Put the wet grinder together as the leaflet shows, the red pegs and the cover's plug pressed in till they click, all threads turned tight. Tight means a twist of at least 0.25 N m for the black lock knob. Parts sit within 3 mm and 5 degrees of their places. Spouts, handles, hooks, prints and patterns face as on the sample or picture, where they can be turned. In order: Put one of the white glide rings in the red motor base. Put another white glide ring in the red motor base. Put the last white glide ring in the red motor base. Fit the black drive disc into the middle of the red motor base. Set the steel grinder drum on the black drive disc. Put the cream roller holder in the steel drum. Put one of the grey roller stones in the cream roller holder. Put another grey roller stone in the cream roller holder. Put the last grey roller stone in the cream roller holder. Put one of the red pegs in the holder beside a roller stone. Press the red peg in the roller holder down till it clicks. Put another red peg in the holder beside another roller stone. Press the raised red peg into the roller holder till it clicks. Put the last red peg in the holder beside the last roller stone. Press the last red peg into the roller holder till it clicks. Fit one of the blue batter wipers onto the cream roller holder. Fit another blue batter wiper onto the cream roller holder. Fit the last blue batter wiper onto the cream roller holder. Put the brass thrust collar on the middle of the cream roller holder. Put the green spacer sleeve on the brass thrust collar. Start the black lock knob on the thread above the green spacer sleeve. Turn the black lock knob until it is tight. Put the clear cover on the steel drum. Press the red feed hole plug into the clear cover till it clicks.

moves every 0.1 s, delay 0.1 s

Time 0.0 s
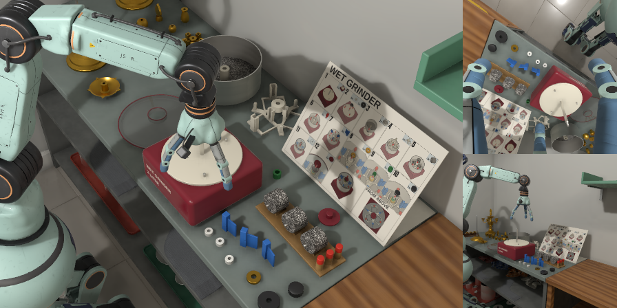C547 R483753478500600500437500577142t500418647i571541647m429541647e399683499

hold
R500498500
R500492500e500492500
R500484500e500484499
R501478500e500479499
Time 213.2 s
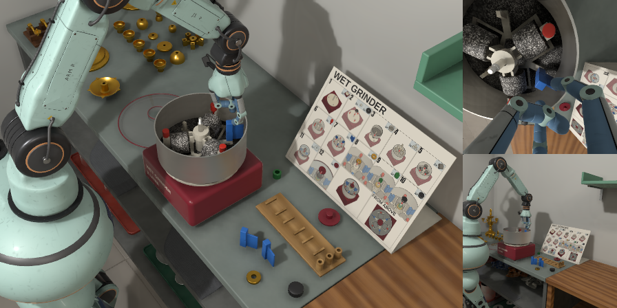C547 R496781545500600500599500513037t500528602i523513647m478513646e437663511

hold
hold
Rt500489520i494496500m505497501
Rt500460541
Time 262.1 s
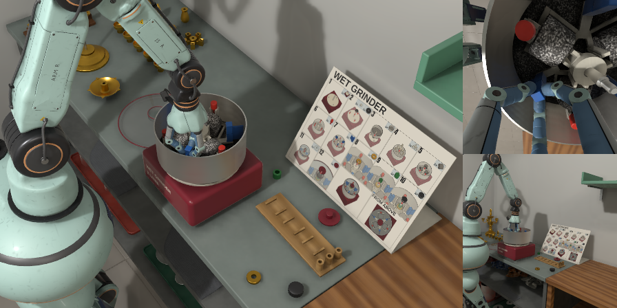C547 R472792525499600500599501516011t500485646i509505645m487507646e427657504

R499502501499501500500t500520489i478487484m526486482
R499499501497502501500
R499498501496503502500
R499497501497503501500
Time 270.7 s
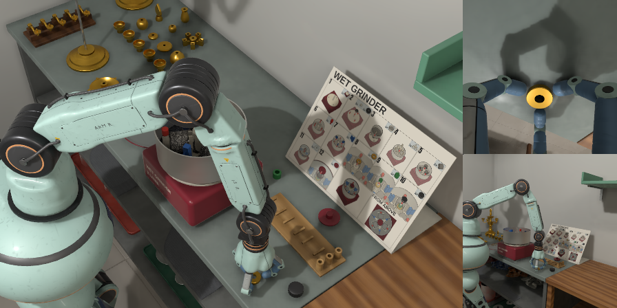C547 R511845464500600500564500423041t500471632i524514632m475515632e478701475

hold
Rt500503501i496498501m503498501
Rt500498501i501500501m503498501
Rt500499500i499500500m501499500
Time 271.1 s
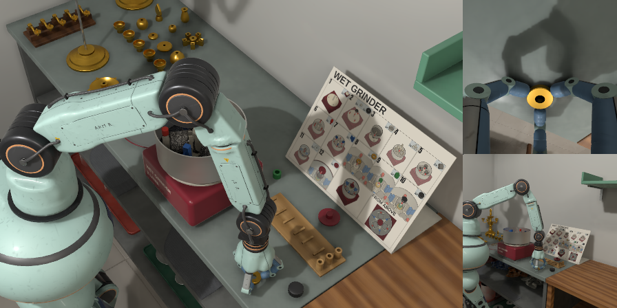C547 R511845464500600500564500423033t500476633i521512632m478513632e478701475

Rt500501499i497498498m503498498
Rt500504498i494497497m505497497
Ri493497497m506497497
Rt500505498i493496497m506496497
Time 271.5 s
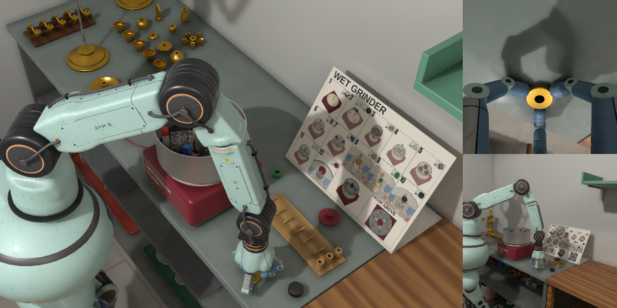C547 R511845464500600500564500423031t500476632i520511631m480512631e479701475

hold
hold
R499492502
R498481505500499500500
R495470512500497500500
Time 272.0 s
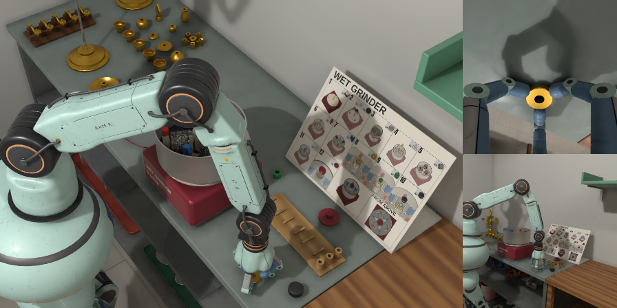C547 R511844464500600500564500423030t500476632i520511631m480511631e478700475

R491462519500496500500
R489457523500495500500
R489456525500495501500
R489455525500495501500
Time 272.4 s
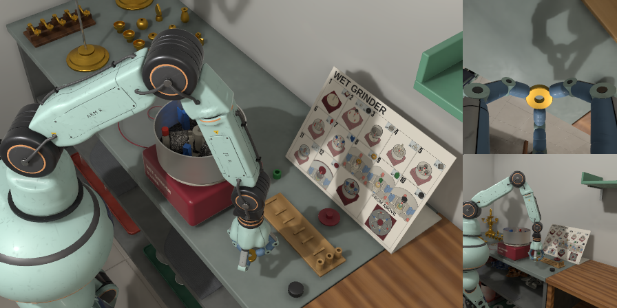C547 R508828472501600500568499427030t500476632i520511632m480511631e470686481

R489455525500494500500
R489455525500494500500
R489455525500495501500
R489456525500495501500
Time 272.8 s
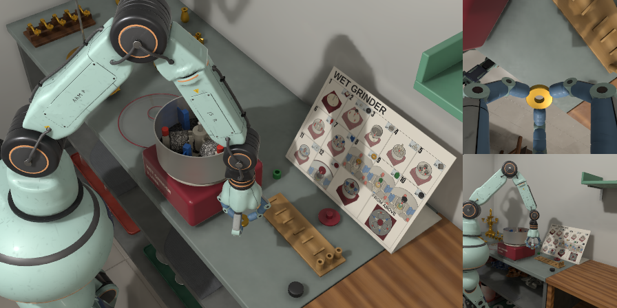C547 R503808483501600499574499433030t500476632i520511632m480511631e455671488

R489456526501494501500
R487458528501494501500
R486462531500494501500
R485467536500494501500
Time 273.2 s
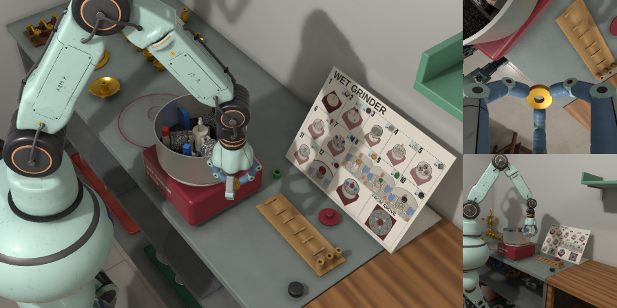C547 R498789495500600500580500440030t500476632i520511632m480511631e439661493

R483471541500494500500
R482479543500494500500
R481485545501494501500
R480492547501494501500
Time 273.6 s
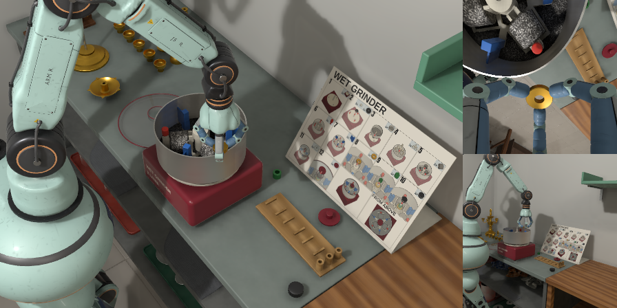C547 R491776512501600499585499447030t500476632i520511632m480511631e426655497

R480497548501494501500
R481500545501494500500
R484502539501495500500
R488502529501497501500
